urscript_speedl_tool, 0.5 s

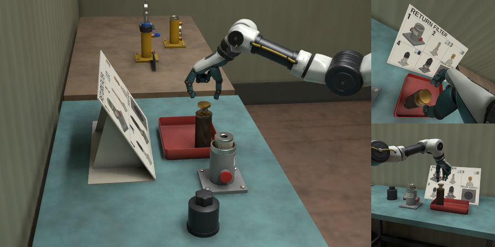R 68 587 1443, 0 100 0, -98 0 21, 56, tips 15 11 124, 24 82 125, 6 82 125, -10 40 66, -22 39 60. Base. Camera 783, 1 43 90, 100 -2 0

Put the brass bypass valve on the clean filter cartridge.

speedl(in_tool([0.001, 0.000, 0.046, 0.00, 0.00, 0.00]), a=5)
rq_move(167)
set_thumb([0.000, 0.025, 0.000])
set_index([0.000, -0.024, 0.000])
set_middle([0.000, -0.022, 0.000])
set_ring([0.000, 0.000, 0.000])
set_little([0.000, 0.000, 0.000])
set_base([0.000, 0.000, 0.000])
